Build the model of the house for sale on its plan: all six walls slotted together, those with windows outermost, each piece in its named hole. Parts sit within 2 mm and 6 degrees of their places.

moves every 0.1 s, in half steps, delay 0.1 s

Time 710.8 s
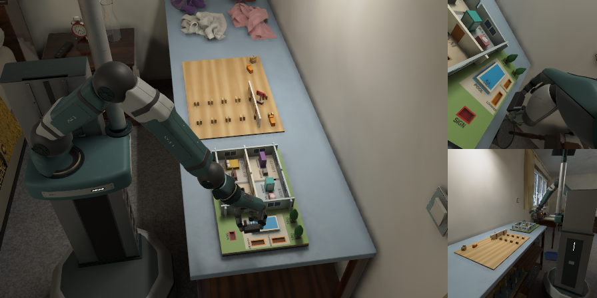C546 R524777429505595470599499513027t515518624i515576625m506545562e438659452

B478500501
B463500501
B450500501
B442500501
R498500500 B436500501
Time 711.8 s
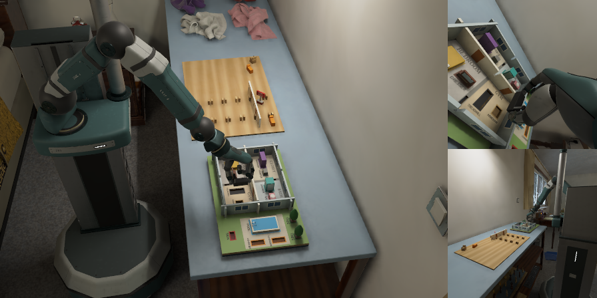C546 R516777477505595470599499513027t515518624i515576625m506545562e431659496

B479500500
hold
hold
hold
hold
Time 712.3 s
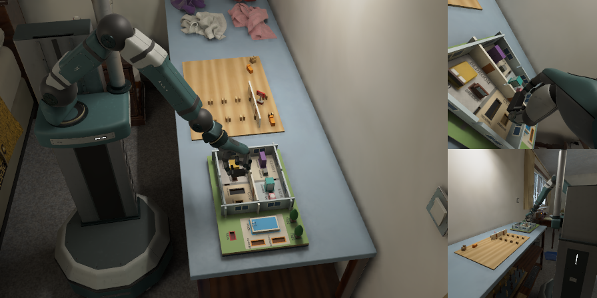C546 R515777484505595470599499513027t515518624i515576625m506545562e429659506

hold
R499512492
R498526486500502502500
R499546488
R501560492
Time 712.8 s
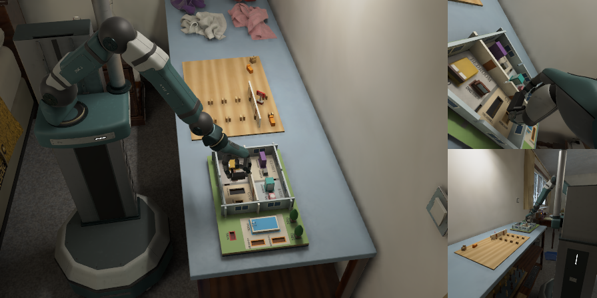C546 R515781483504595470599500513027t515518624i515576625m506545562e430661505

R500568496
R500564498
R498540500
hold
R500500500
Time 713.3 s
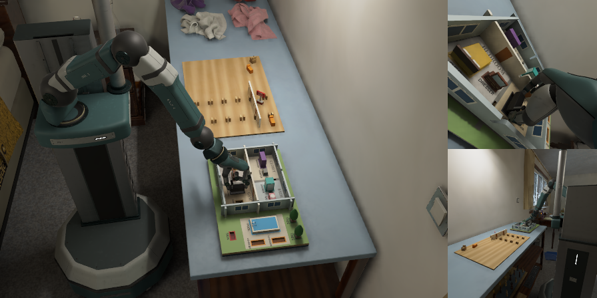C546 R515795482504595470599500512027t515518624i515576625m506545562e437670503

hold
hold
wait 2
R500498498
R500498498500500500500
hold
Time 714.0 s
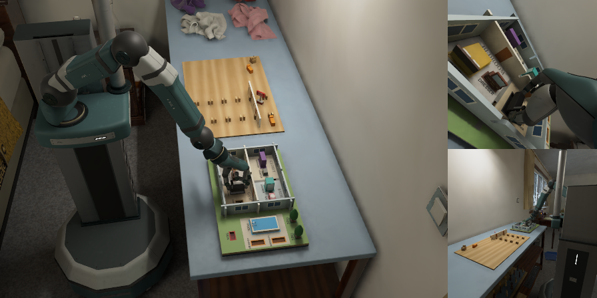C546 R515794482504595470599500512027t515518624i515576625m506545562e437670503

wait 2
R498506500
R498512500
R498514500
R500510500
R500508500
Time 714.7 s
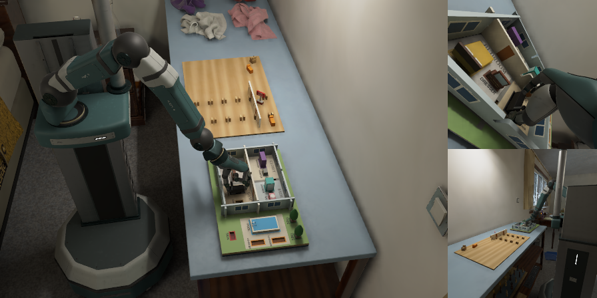C546 R515796482504595470599500512027t515518624i515576625m506545562e438671503

R500508500
hold
hold
Rt500511498
hold
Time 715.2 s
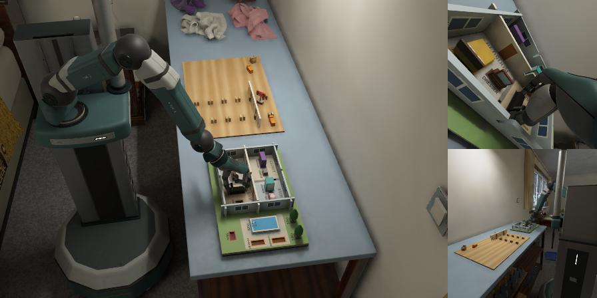C546 R515798482504595470599500512027t515518624i515576625m506545562e439672503

Rt500508499i501492499
Rt500503500i500497500
Rt500499500i500501500
Rt500497500i500503500
Rt500497500i500504500
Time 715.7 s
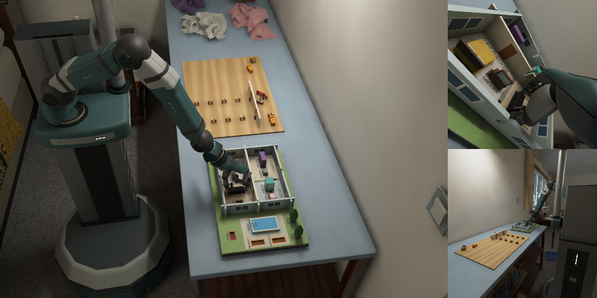C546 R515798482504595470599500512029t515517624i515577625m506545562e439672503

hold
Rt500498500i500501500m500499503
Rm500499507
Rm500498507
Rm500499507
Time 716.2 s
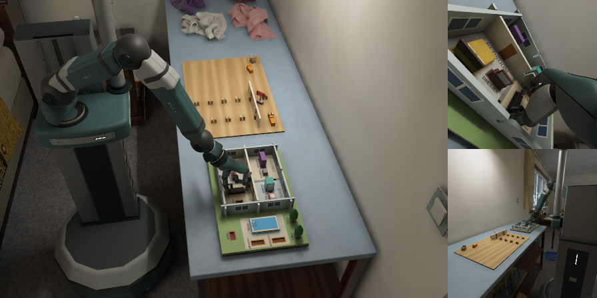C546 R515798482504595470599500512033t515514624i515580625m506544565e439672503

R498496500m500500505
R498482500m500501504
R500466500
R500448500
R500436500
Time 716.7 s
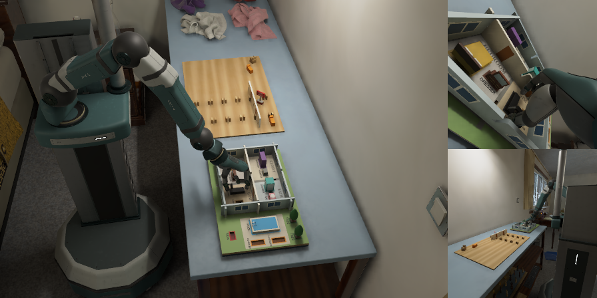C546 R515794482504595470599500512033t515513624i515580625m506543574e437670503

R500424500
R500424500
R500448500
hold
hold
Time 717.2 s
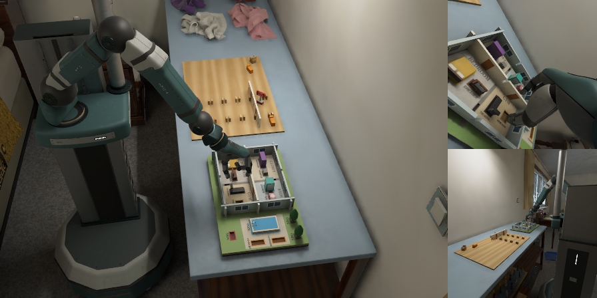C546 R515778482504595470599500512034t515513624i515580625m506544574e429660505

hold
hold
hold
Rt500497501i501504501m500500505
Rt500490501i503512501m499505522
Rt500481500i505519500m498527543
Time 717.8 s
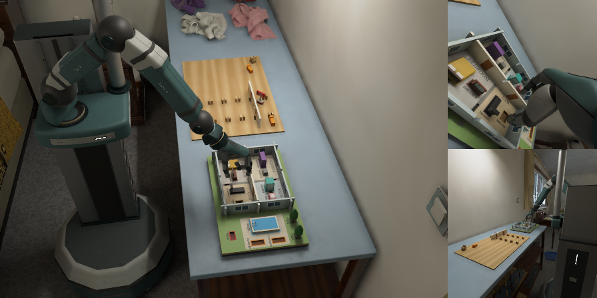C546 R515778482504595470599500512036t515512625i515582626m506543577e429660505

Rt500479498i506518499m498552545
Rt500484498i506512499m500556529
Rt500491498i504508498m503536508
Rm502519500
Ri501503499
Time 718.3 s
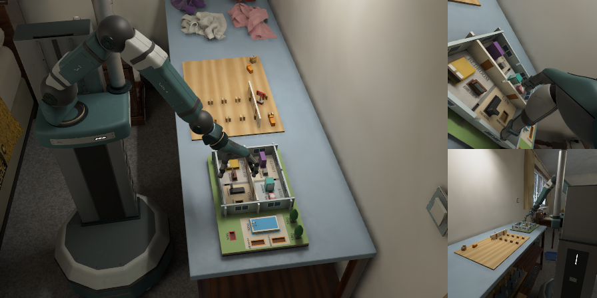C546 R515778482504595470599500512096t515488623i523603625m506601625e429660505

hold
Rt500504501i500498501m500497500
R506498503508508497500t500517502i500488501m500488500
R515496510515520492500t500516501
R522496514523526487500t500513500i500489500m500488500
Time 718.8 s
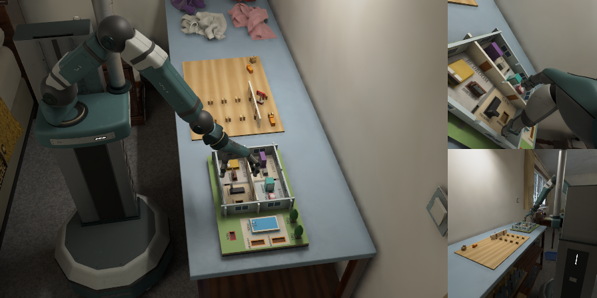C546 R516777483504596473600498508086t515497625i524597626m506599625e429660505

R519496512525528487500t500509499i500491499m500488500
R517498510525528487500t500513500i500490500m500488500
R515500508525528487500t500514500i500489500m500488500
R515500508524528485500t500513500i500488500m500488500
R513500509524528485500t500510500i500488500m500488500
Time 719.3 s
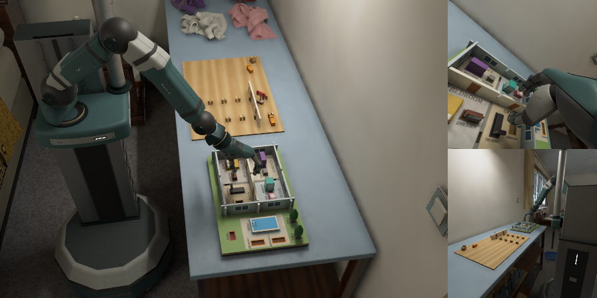C546 R521777486511599492598488482050t515516624i524581626m506581625e431661506

R511500509525526487500t500509500i500488500m500488500
R511500507527526487500t500509500i500488500m500488500
R513500507527526487500t500509500i500489500m500489500
R511502507526526485500t501505499i500496499m500496499
R511502507526526485500t500499500i500498500m500498500
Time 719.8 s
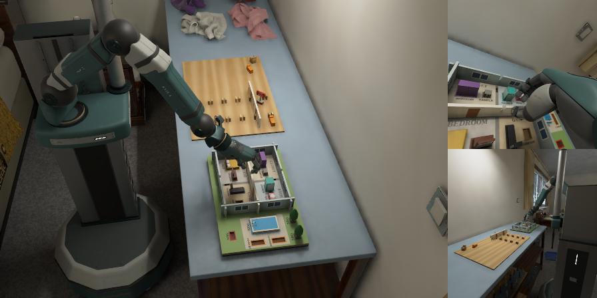C546 R525777489523597511588484456018t515530624i524563626m506563626e432663506

R511502509527526487500t501505499i500496499m500496499
R513502509529524487500t502518494i499489497m500490496
R513500509529524487500t500501500i500499500m500499500
R513502509528524485500t500509498i499496499m500496499
R513502511528522485500t499493503i500504502m500503502
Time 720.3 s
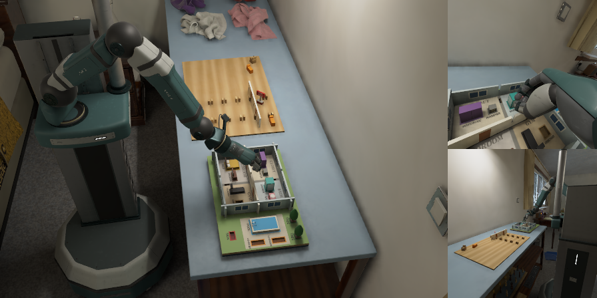C546 R529777491539588527574488434004t516539622i523557624m506558624e434665506

R517504512529522487500t499495502i501503501m500503501
R520502514531520486500
R515502512523516489500
hold
hold
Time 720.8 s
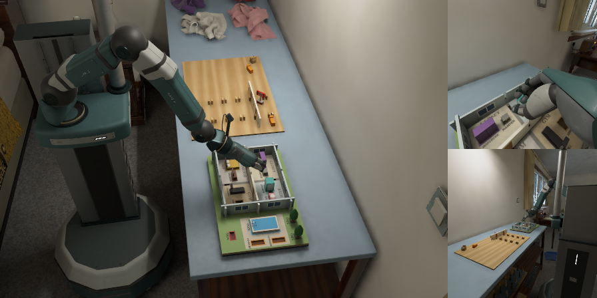C546 R533777495553576538561497421013t515533624i524561625m506561625e437668506

hold
B500500499
B500500493
B500500488
B500500488
B503500495
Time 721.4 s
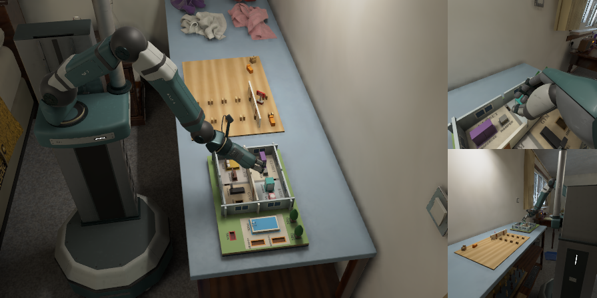C546 R533777492554575537560497420013t515533624i524561625m506561625e436668505

B509500499
B519500501
B529500500
B539500500
B547500500
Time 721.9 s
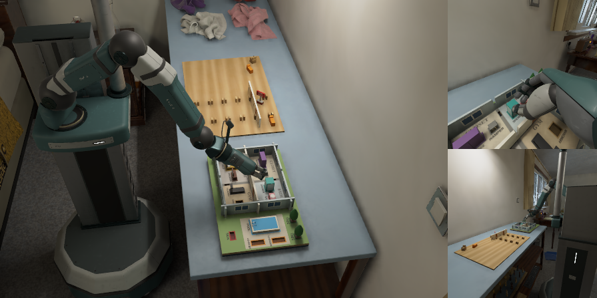C546 R533777484554576537559497419013t515533624i524561625m506561625e437668498

B555500500
B562500500
B566500499
B570500499
B572500500
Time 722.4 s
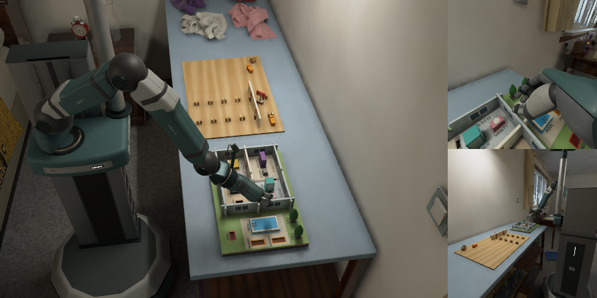C546 R537777456554576537559497419013t515533624i524561625m506561625e441668470

B574500500
B574500500
B572500499
B568500500
B564500500
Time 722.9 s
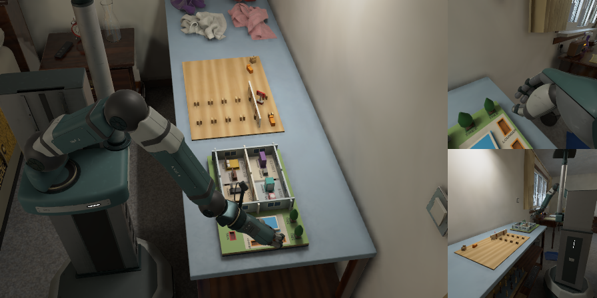C546 R542777419554575537559497419013t515533624i524561625m506561625e446668433

B558500500
B551500500
B543500500
B534500500
B525500499
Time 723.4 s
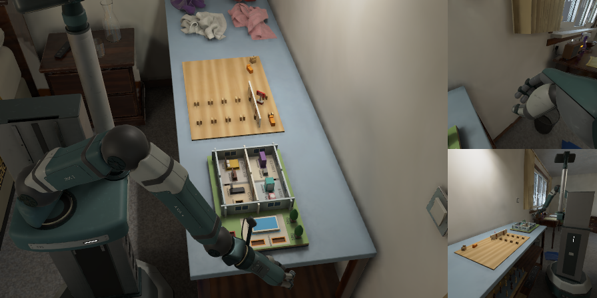C546 R546777390554575537559497419013t515533624i524561625m506561625e450668405

B515500499
B506500501
B501500506
B499500513
B500500522
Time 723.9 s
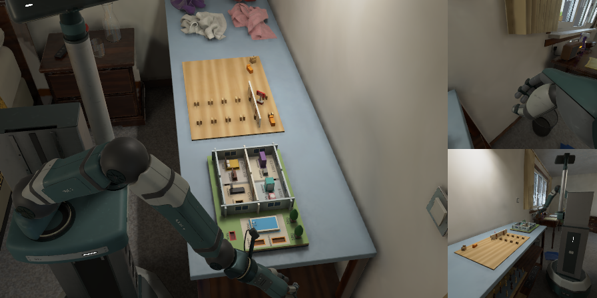C546 R548777384554575537559497420013t515533624i524561625m506561625e452668398

R500500500 B500500530
B500500539
R500500502 B500500546
B500500553
B500500560
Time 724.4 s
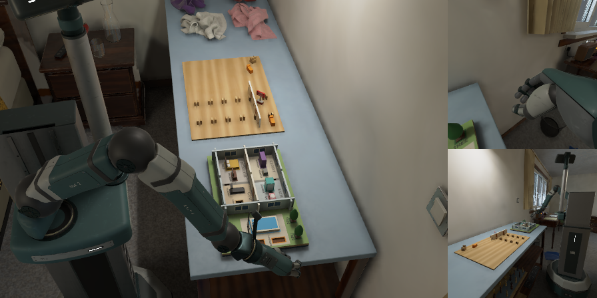C546 R552777403550575543568497427013t515533624i524561625m506561625e455668406

B500500566
R500498502 B500500571
B500500576
B500500580
R498500502 B500500583
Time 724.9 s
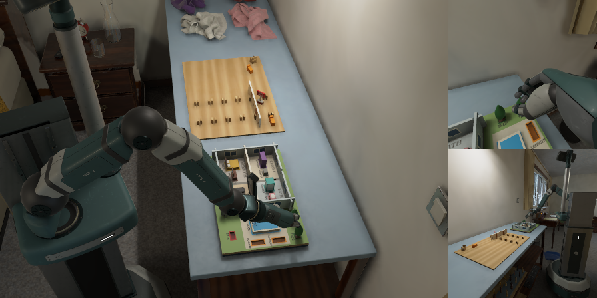C546 R553777444538575553583497445013t515533624i524561625m506561625e458668423

B500500585
R498500500500500500500 B500500588
B500500589
B500500589
B500500588
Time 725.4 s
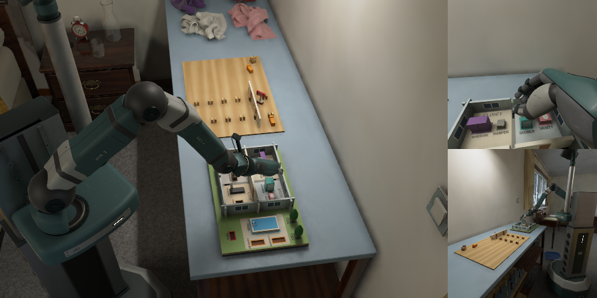C546 R540777494520575562596497473013t515533624i524561625m506561625e456668446

B500500586
B500500584
B500500580
B500500577
B500500572
